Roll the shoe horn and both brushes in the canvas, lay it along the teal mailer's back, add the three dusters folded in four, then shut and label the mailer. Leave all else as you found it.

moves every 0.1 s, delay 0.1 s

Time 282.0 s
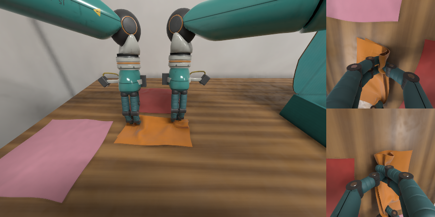C535 R510557315500597477501477403000t500502642i512498644m488504647e567486283 L476555314501597477499523597000t500508646i512498647m488496647e421475282 E500535

R500503507 L500504505
R500501504 L500502503
hold
hold
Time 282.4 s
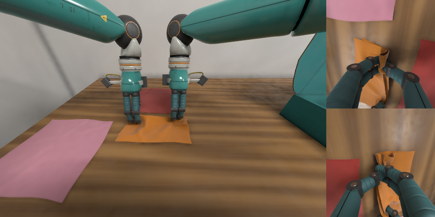C535 R510558317500597476501476403000t500502642i512498644m488504647e565486284 L476556315501597476499524597000t500508646i512498647m488496647e423476283 E500535

R500500501499500500500 L500500501499500500500t500476486i500519490m500520490
R500500502t500507495i500497497m500490494 L500499503t500485491i500510494m500511494
R499499503t500488501i500513501m500507498 L500499505t500503497i500492498m500494498
R500499504t500475503i500523502m500519500 L500499506t500515500i500480500m500483500
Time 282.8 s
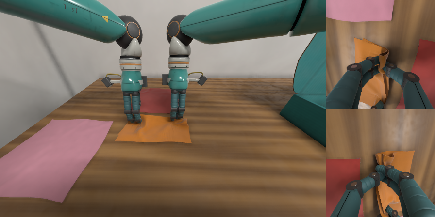C535 R510557318500597475501475403000t500502641i512500644m488504646e564486284 L476556316501597475499525597000t500508645i512497646m488495646e424476283 E500535

R500499504t500473504i500520503m500520500 L500499506t500518500i500477500m500480500
R500499504t500476504m500517501 L501499506t500516502m500483501
R500499504t500490501i500510501m500508500 L501499505t500507500i500492500m500491500
Rt500497500m500503500 L500499504t500502500m500497500
